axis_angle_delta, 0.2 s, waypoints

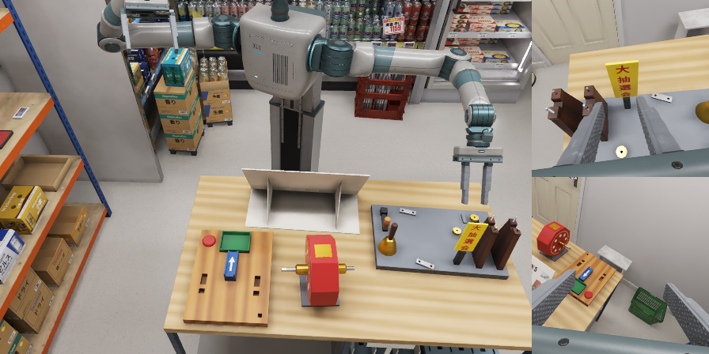R 510 -196 611, 65 56 -51, 72 -66 20, 128. L 324 814 246, 60 28 -75, 43 -90 1, 47. Base. Camera 1337 666 1216, -60 -35 -72, -48 88 -3

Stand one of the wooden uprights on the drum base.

right position: 0.0 -0.1 0.0; rotation: 0.54 -0.75 -0.38 0.1
left position: -2.6 5.3 -2.3; rotation: 0.42 -0.59 -0.69 3.9
base: 0.0 0.0 0.0
